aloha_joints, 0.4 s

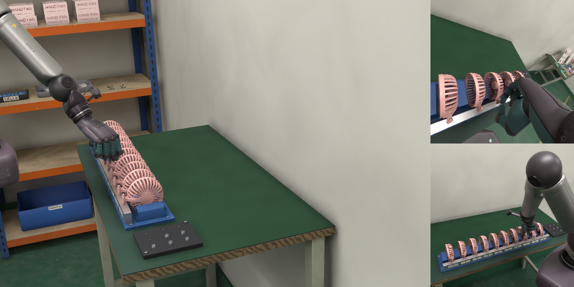R joints -56 38 -61 136 -1 10 72, 384 -84 888, 0 3 -100, 41 -91 -2, 0, tips 18 36 107, 19 53 108, 7 44 66, -10 42 59, -21 40 55. Torso joints 677. Base. Camera -249 -1376 1408, 58 74 -32, 77 -63 -5
[-0.977, 0.668, -1.071, 2.368, -0.024, 0.175, 1.263, 0.00, 0.018, 0.036, 0.107, 0.019, 0.053, 0.108, 0.007, 0.044, 0.066, -0.010, 0.042, 0.059, -0.021, 0.040, 0.055, 0.677, 0.000, 0.000, 0.000]

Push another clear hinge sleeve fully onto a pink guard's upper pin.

[-1.183, 0.782, -1.017, 2.179, 0.098, 0.417, 1.420, 0.00, 0.018, 0.039, 0.105, 0.020, 0.050, 0.106, 0.007, 0.044, 0.066, -0.010, 0.041, 0.060, -0.020, 0.040, 0.055, 0.676, 0.000, 0.000, 0.000]
